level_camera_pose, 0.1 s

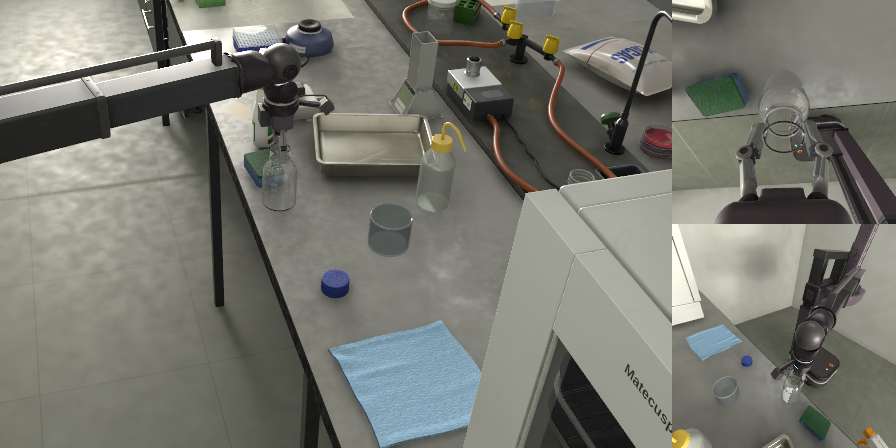R -57 936 1399, 0 100 0, 26 0 -97, 39. Camera 1979, 4 62 78, 100 -6 0
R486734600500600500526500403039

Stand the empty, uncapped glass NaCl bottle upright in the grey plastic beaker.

R486727600500600500526500403030
